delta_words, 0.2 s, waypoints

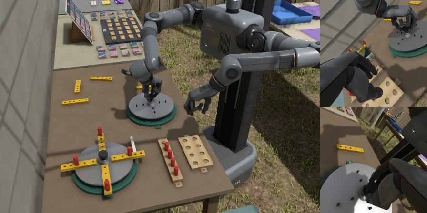R -44 779 1176, -2 100 2, 57 0 82, 27, tips 17 24 123, 25 67 124, 6 67 124, -13 42 57. L 151 706 953, 0 100 0, 100 0 2, 33, tips 17 -22 124, 26 -72 125, 6 -71 125, -13 -40 66. Base. Camera 871, 0 58 81, 100 0 0

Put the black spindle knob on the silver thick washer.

R down 1 cw 8 close 15t503529489i499484495m500485494r500499500 L right 0 close 1t500500500i500500500m500500500r500500500 B500500500
